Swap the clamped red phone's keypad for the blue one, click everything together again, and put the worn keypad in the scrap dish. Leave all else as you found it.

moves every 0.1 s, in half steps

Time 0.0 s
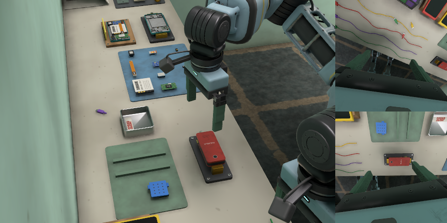C539 R518656440500600501458500591110e568614497 L549646348500600500458500591110e594606287

R500500500500500500460
R501502502500510500460
R502506506500524500462
R504510509500534500500
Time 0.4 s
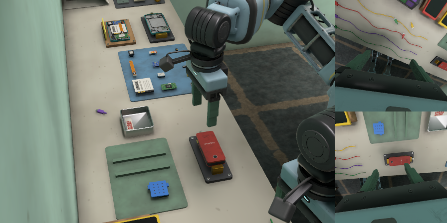C539 R518657440500600501468500595064e568614497 L549646348500600500458500591110e594606287

R506514511500536500500
R507516512500536500500
R507518512500538500500
R507520512500538500500
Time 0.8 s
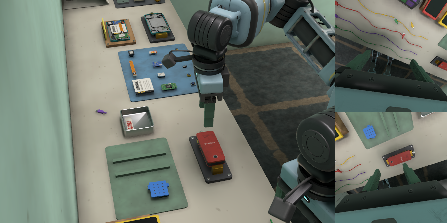C539 R520660443500600501492499600062e570617499 L549646348500600500458500591110e594606287

R507520512500536500500
R508522511500536500500
R506522511500536500500
R506522511499536498500
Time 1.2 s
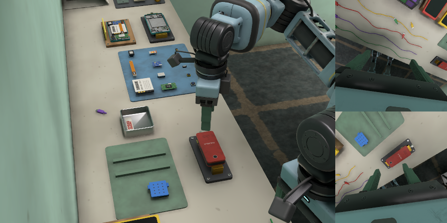C539 R521665446500600500523500597062e571622502 L549646348500600500458500591110e594606287

R504522509500536500500
R504522509500536500500
R506522508500536500500
R506524508500536500500
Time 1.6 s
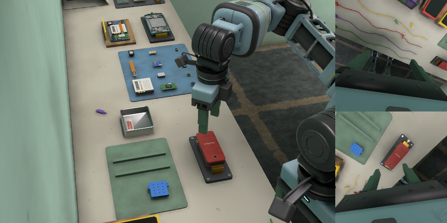C539 R522669447500600500545500589062e573625504 L549646348500600500458500591110e594606287

R503524508500536500500
R503522508500538500500
R503522508500538500500
R504524505500536500500
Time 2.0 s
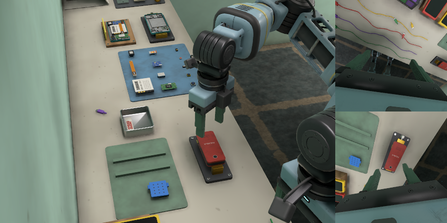C539 R523675449500600500571500571062e576624505 L549646348500600500458500591110e594606287

R504524505500536500500
R501524504500536500500
R501524504500536500500
R502526503500536500500
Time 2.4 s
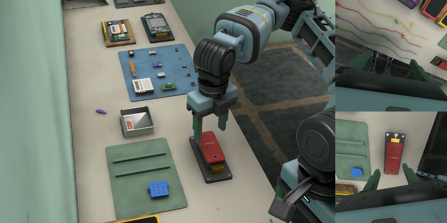C539 R523680450500600500587500549062e577622505 L549646348500600500458500591110e594606287

R502524503500536500500
R501522502500536500500
R500518500500536500500
R500516500500526500500
